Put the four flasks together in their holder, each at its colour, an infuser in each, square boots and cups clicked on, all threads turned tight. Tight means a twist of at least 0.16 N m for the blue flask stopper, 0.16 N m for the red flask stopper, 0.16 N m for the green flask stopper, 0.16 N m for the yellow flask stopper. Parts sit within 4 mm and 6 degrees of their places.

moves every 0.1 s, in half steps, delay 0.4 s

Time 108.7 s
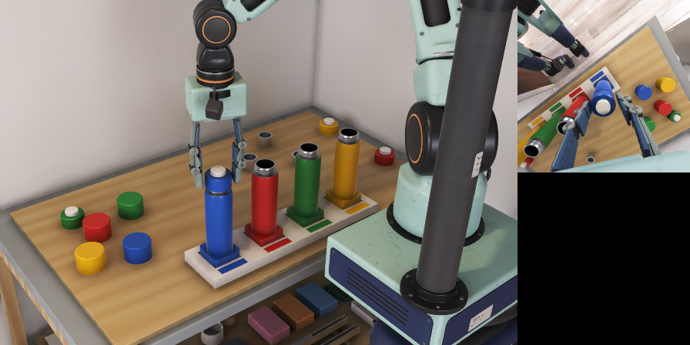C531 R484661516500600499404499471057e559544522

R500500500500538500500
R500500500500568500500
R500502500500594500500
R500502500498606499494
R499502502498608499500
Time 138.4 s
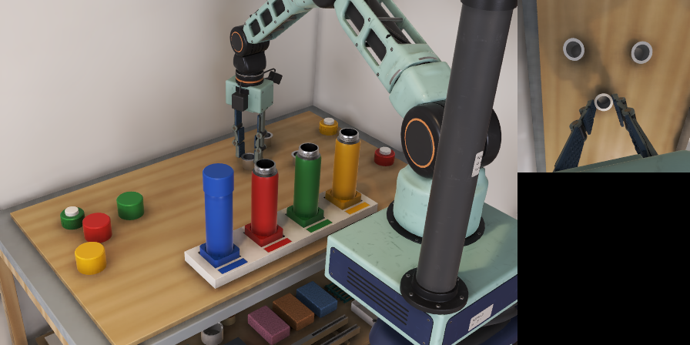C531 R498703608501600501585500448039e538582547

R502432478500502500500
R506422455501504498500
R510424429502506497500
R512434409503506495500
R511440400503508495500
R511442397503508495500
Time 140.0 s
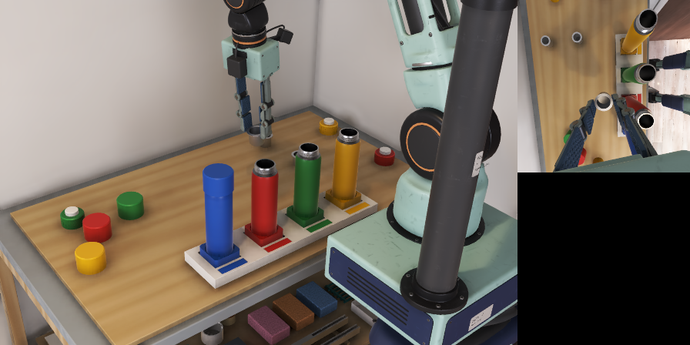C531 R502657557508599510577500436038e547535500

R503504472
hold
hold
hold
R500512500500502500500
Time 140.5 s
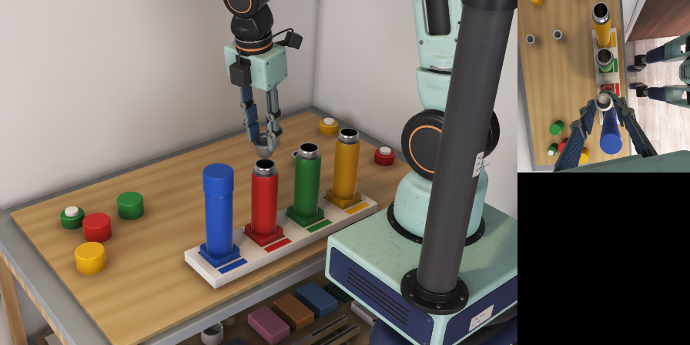C531 R505651533511599512575500433038e556529484

R501522498
R501520498
R498514499498500503500
R502518504489500510500
R508524507484500516500
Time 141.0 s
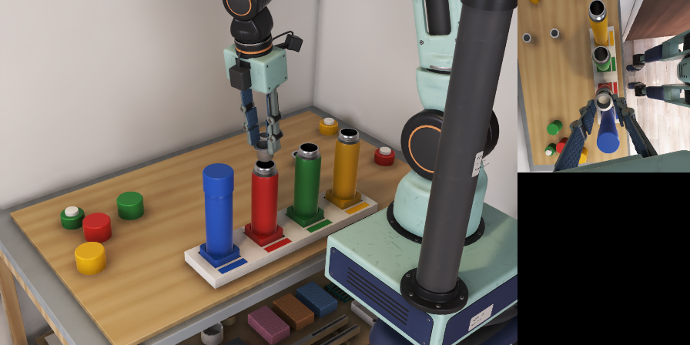C531 R505652532511599511574499433038e555529484

R507524509486500515500
R502520504493500508500
R500512500
R500504500500500500500
hold
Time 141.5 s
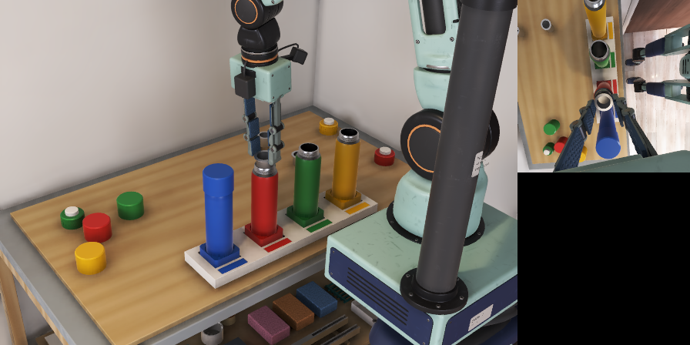C531 R506658532505600504574499433038e555529487

hold
R500500500500500500526
hold
hold
hold
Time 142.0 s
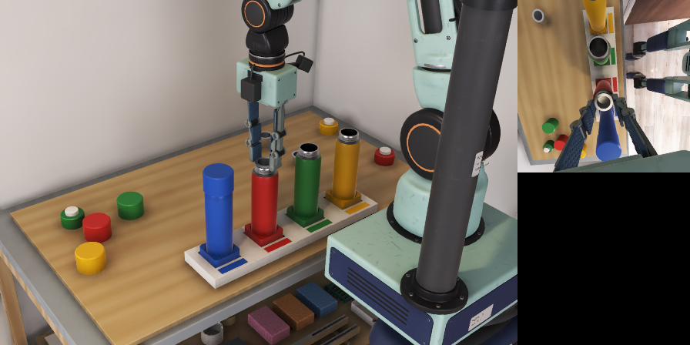C531 R506661533501600500574500433038e554530490

hold
hold
R500488500
R500470500
R508464514
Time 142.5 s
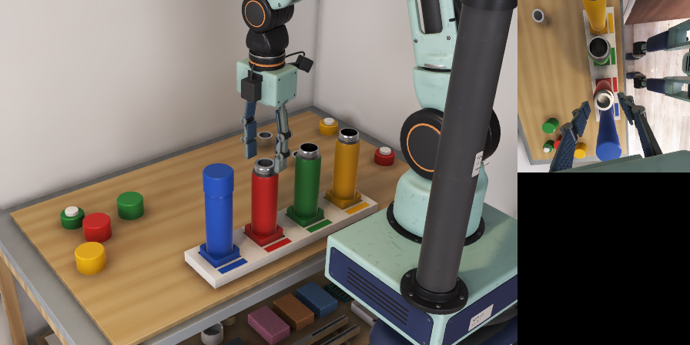C531 R506661533501600500574500433065e554530490

R519472539500496500500
R532486571498490499500
R547494596498480499500
R557500611500474500500e504514556
R558504617502470501500
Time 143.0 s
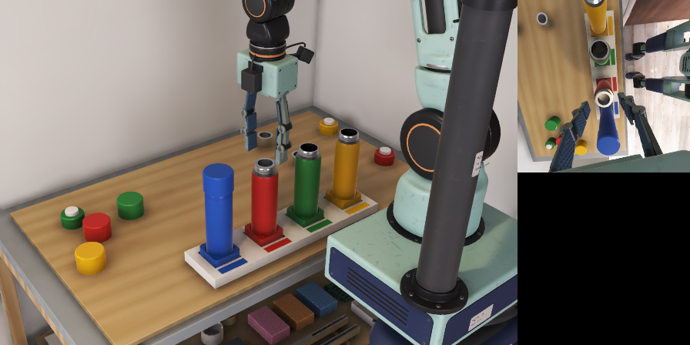C531 R507656534501600501574500433065e557529487

R560514613500466500500
R560524610500464500500
R561540604503464499500
R565556597503462499500
R567564587502462501500
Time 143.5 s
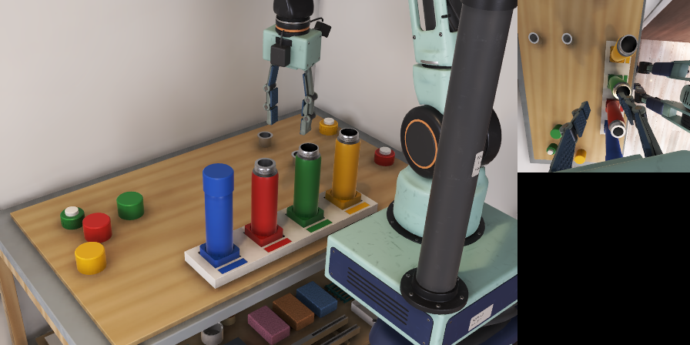C531 R520654560500600500586499448065e558532499

R575568580502462501500
R583564571503464499500
R588562567503464499500e549550562
R594562566503466499500
R595560564502472501500
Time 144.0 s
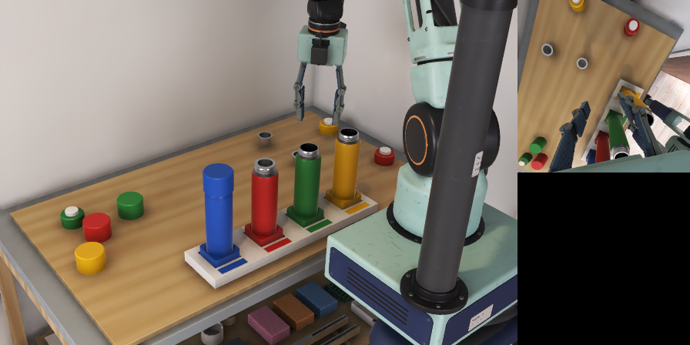C531 R537667587500600499598500481065e560543521

R595558564500478500500
R591558562501486498500
R580554553503494499500
R559544538
R535528523503500499500
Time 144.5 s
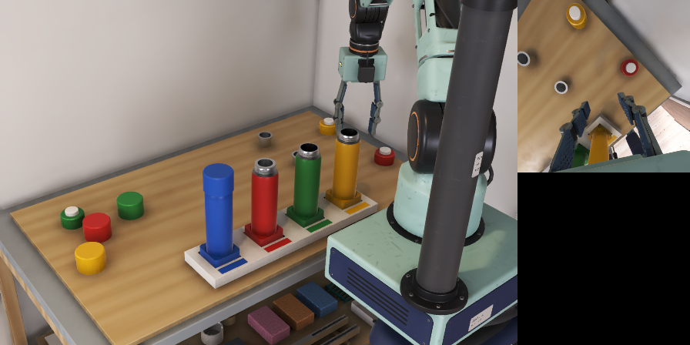C531 R562684606500600499599501513065e574558539

hold
hold
R498498499
hold
R500508500
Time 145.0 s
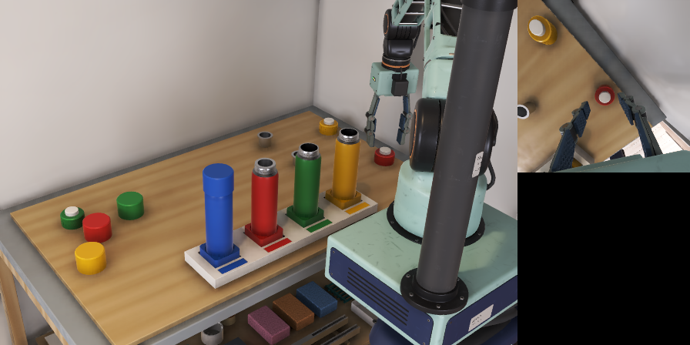C531 R581697618499600499598501519065e583573549

R500520500
R500532500501498498500
R500540500
R498538499500500500500
R500528500
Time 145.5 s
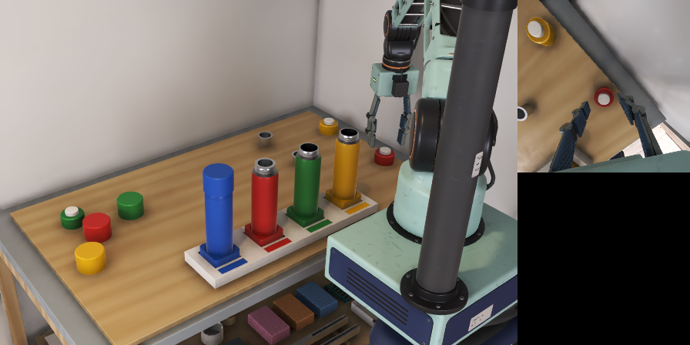C531 R581698618500600499598500519065e583573549

R501518498
R500506500
hold
hold
R500500500500500500478
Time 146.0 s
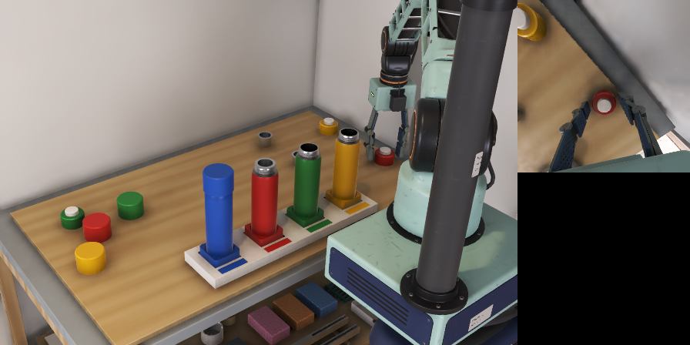C531 R581707618500600499598500520065e583578552

hold
hold
hold
R500500500500500500491
hold
R500488500
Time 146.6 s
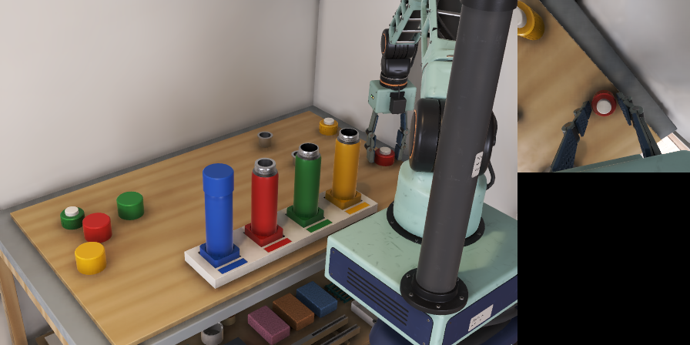C531 R581708618500600500598500520053e583579552

R500466500500498500500
R488444493500488500500
R466432475499472497500
R443430459498456496500
R425436446496444495500
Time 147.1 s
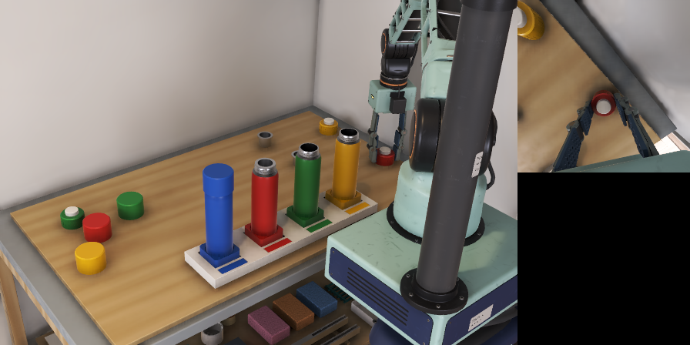C531 R581707618500600499598500520047e583578552

R420446438496438495500e477442461
R417448436494432494500e480448460
R419448437493428496500e477456461
R420448438493426496500e478460463
R424448440491426495500
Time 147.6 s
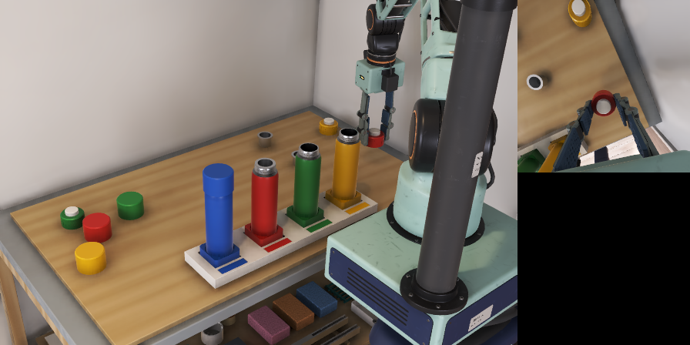C531 R570690610503600500587498550047e578563543

R424446440490424494500
R425446439489422496500
R426444437488422497500
R430446434488422497500
R433454429486424496500
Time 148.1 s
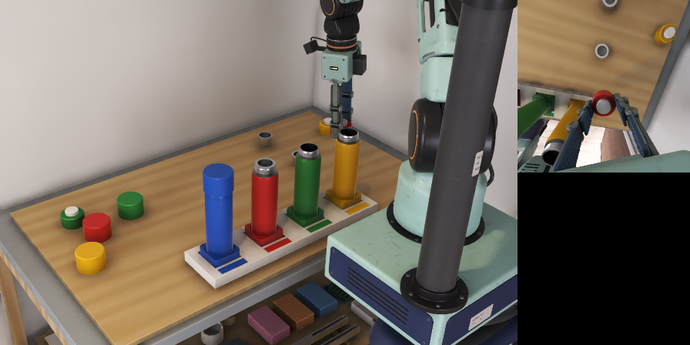C531 R548675593508600499535498594047e572550531

R433460420486424496500
R435466414486426496500
R438474405485428498500
R443484401485432498500e491490480
R448492396485436498500
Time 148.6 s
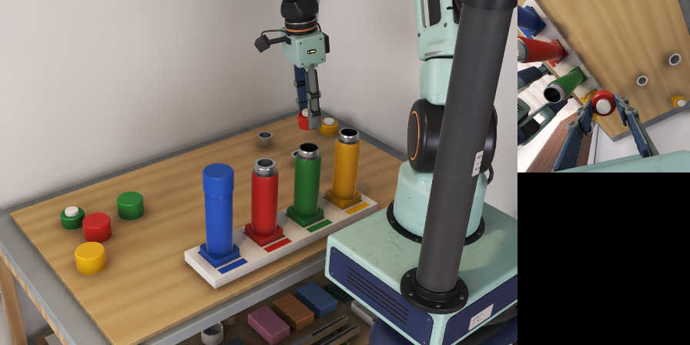C531 R528660575514599497462509592047e568542522

R452498397485442498500
R458502407487454499500
R468508432491468499500
R481508461496482500500
R491506483
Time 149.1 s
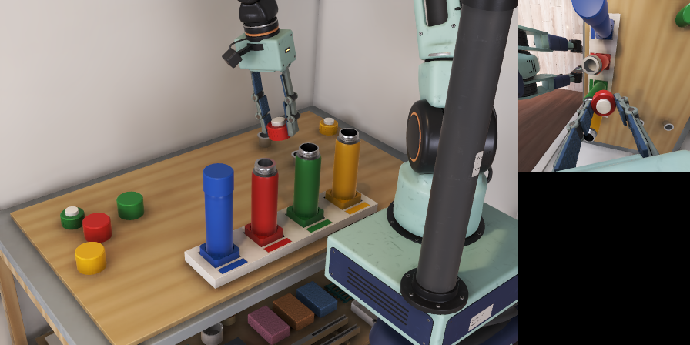C531 R511654549519598496414519547047e563538515

R499502497497500501500
hold
hold
R499514502
R498526503
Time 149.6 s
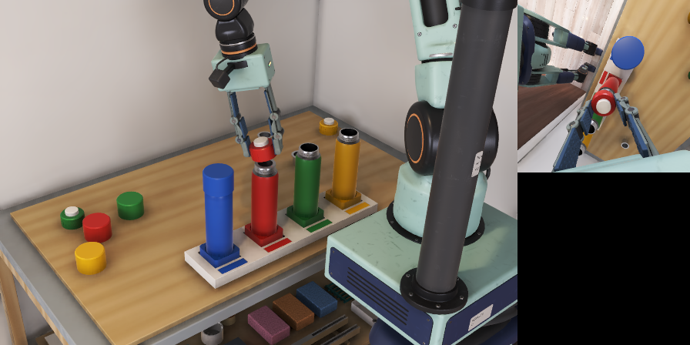C531 R504655533522597495405522520047e559538514

R502520504
R507508500501500503500
R511506497505500515500
R508508498506500525500
R505508499506500529500
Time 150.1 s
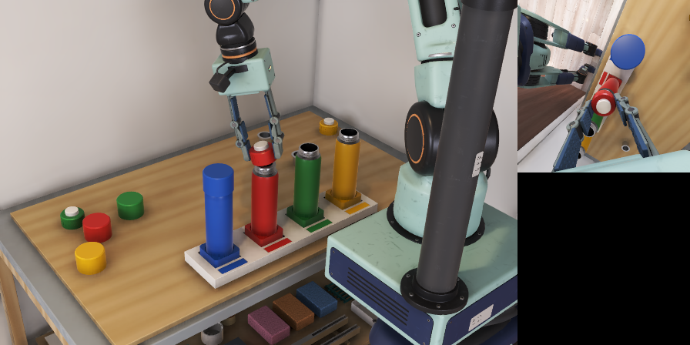C531 R504658533522597494405523521047e559540516

R503508499505500526500
R502506501503500514500
R500504500501500503500
hold
hold
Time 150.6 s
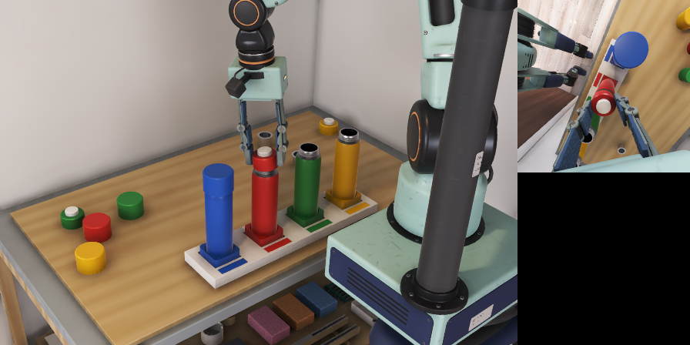C531 R506660533506600498402506521047e566535509

R498504499501518503500
R497504501501540503500
R497504501500570500500
R497504501500598500500
R497504501502612501500
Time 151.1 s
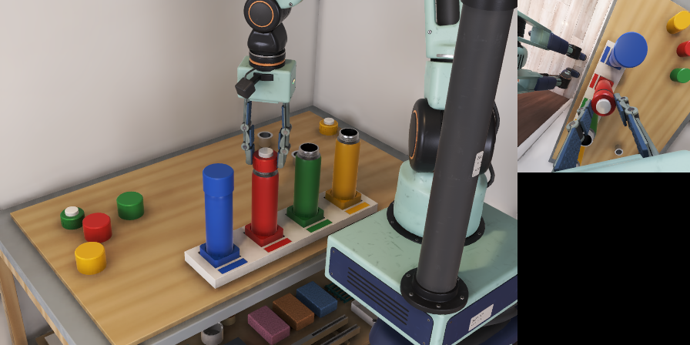C531 R506660533500600499402500521047e568534506

R498504499502614501500
R499504502502616501500
R499504502502614501500
R499504502503614499500
R499504502503614499500
